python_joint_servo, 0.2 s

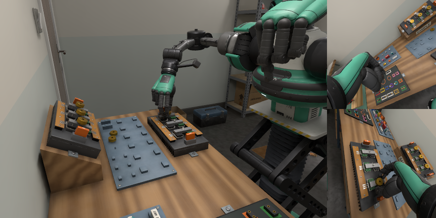R joints 114 80 -111 129 88 -47 2, 429 -194 72, 0 0 -100, 68 73 0, 34, tips 15 22 124, 24 71 125, 6 71 125, -10 40 65, -22 39 59. L joints 126 73 -79 123 89 -93 50, 431 243 305, 0 0 -100, -100 1 0, 0, tips 21 -44 81, 17 -48 125, 6 -43 74, -10 -40 66, -22 -38 60. Torso joints 223. Base. Camera 736 500 387, -36 -85 -38, -92 39 0
right.servo_j([1.994, 1.404, -1.932, 2.254, 1.529, -0.822, 0.026])
right.gripper.move(0.034)
right.move_thumb(0.015, 0.022, 0.124)
right.move_index(0.024, 0.071, 0.125)
right.move_middle(0.006, 0.071, 0.125)
right.move_ring(-0.010, 0.040, 0.065)
right.move_little(-0.022, 0.039, 0.059)
left.servo_j([2.194, 1.274, -1.373, 2.155, 1.550, -1.617, 0.865])
left.gripper.move(0.000)
left.move_thumb(0.021, -0.044, 0.081)
left.move_index(0.017, -0.048, 0.125)
left.move_middle(0.006, -0.043, 0.074)
left.move_ring(-0.010, -0.040, 0.066)
left.move_little(-0.022, -0.038, 0.060)
torso.move(0.223)
base.move(0.000, 0.000, 0.000)

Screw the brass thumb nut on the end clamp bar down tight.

right.servo_j([1.954, 1.328, -1.896, 2.087, 1.933, -0.894, -0.618])
right.move_thumb(0.014, 0.022, 0.124)
right.move_middle(0.006, 0.070, 0.125)
right.move_ring(-0.010, 0.040, 0.066)
right.move_little(-0.021, 0.039, 0.059)
left.servo_j([2.193, 1.274, -1.374, 2.154, 1.550, -1.616, 0.864])
left.move_thumb(0.021, -0.044, 0.080)
